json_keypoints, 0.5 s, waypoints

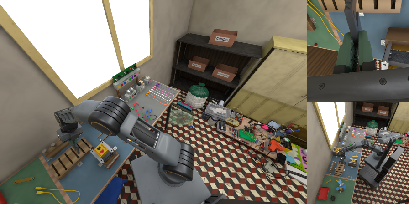R 405 465 173, -20 33 -92, 47 -80 -38, 7. Base. Camera 12 135 763, 61 -27 -75, -41 -91 0
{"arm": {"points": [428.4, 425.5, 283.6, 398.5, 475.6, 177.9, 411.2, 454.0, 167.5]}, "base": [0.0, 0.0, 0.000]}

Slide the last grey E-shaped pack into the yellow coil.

{"arm": {"points": [472.7, 273.9, 270.2, 423.1, 358.0, 199.5, 431.3, 344.1, 181.3]}, "base": [0.2, 0.0, 0.000]}
